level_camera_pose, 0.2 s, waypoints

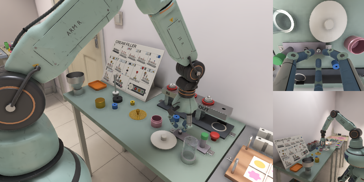R 185 468 562, 1 100 1, -23 0 97, 26, tips 0 -21 146, 18 10 146, -18 10 147. Base. Camera 519, 0 48 88, 100 0 0
R546617391501600501477500597026t500500500i500500500m500500500 B500500500

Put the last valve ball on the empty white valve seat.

R546621391t500501500
